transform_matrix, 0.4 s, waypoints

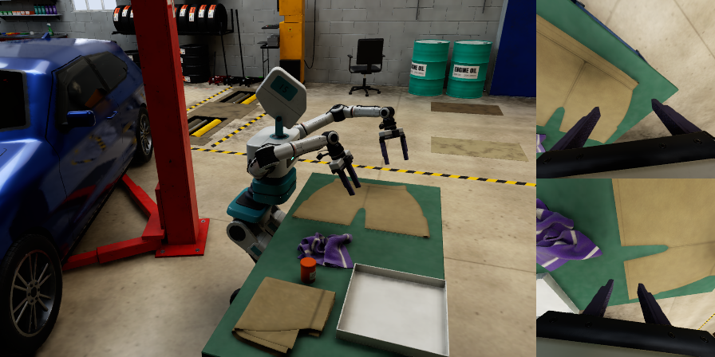R 508 -235 197, 46 4 -89, 21 97 15, 55. L 646 236 167, 31 -29 -91, 69 72 0, 118. Base. Camera 763 -1889 1022, -34 84 -42, 93 36 -3
right matrix: -0.864 0.207 0.459 0.508 0.254 0.966 0.041 -0.235 -0.435 0.152 -0.887 0.197; gripper: 0.055
left matrix: -0.654 0.692 0.306 0.646 0.628 0.722 -0.291 0.236 -0.422 0.002 -0.906 0.167; gripper: 0.118
base: 0.000 0.000 0.000

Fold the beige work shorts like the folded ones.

right matrix: -0.770 0.469 0.432 0.546 0.561 0.820 0.111 -0.230 -0.303 0.328 -0.895 0.181; gripper: 0.058
left matrix: -0.654 0.692 0.306 0.650 0.627 0.722 -0.292 0.234 -0.423 0.001 -0.906 0.155; gripper: 0.112
